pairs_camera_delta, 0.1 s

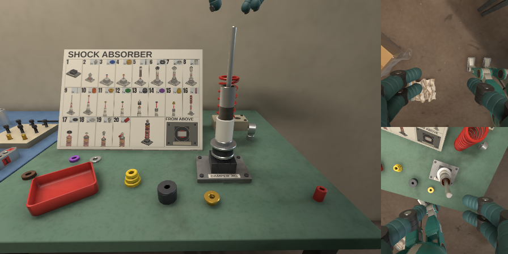R 69 -200 276, 4 90 43, 93 -19 32, 48, tips 0 -33 146, 12 32 147, -12 32 146. L -473 87 -267, 0 91 42, 70 -30 65, 60, tips 0 39 145, 12 -38 146, -12 -38 146. Base. Head -46 25. Camera 275, 0 -91 -42

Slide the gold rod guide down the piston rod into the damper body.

R: position x=-14 y=+4 z=-34 rotation rx=+0.0 ry=+0.6 rz=+0.5 grip=+1 thumb thumb_x=+0 thumb_y=-1 thumb_z=+0 index index_x=+0 index_y=+0 index_z=+0 middle middle_x=+0 middle_y=+0 middle_z=+0 | L: position x=+0 y=+0 z=+0 grip=+1 thumb thumb_x=+0 thumb_y=+0 thumb_z=+0 index index_x=+0 index_y=+0 index_z=+0 middle middle_x=+0 middle_y=+0 middle_z=+0 | base forward=+0 left=+0 turn_left=+0.0
